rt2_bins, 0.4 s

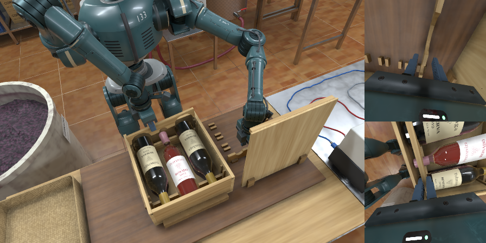R 363 -36 179, 1 8 -100, 100 0 1, 8. L 537 270 69, -1 0 -100, 100 0 -1, 36. Base. Camera 950 -92 876, -61 18 -77, 39 92 -9

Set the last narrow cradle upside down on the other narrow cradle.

0 128 128 111 118 128 128 254 128 128 121 128 128 128 252 128 128 128
